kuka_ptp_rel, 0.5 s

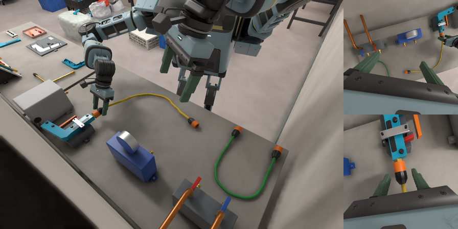R joints 92 62 -75 117 -131 79 72, 533 -326 69, 46 -12 -88, -26 -97 0, 57. L joints 163 14 -125 61 140 -77 172, 613 99 427, 26 -24 -94, -68 -73 0, 110. Torso joints 403. Base. Camera 940 237 718, -59 -27 -76, -39 92 -3

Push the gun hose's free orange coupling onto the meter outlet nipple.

R: PTP_REL {A1 0.49, A2 0.34, A3 0.50, A4 0.97, A5 0.65, A6 0.97, A7 0.10}
L: PTP_REL {A1 0.14, A2 0.13, A3 0.00, A4 0.27, A5 -0.01, A6 0.07, A7 0.09}
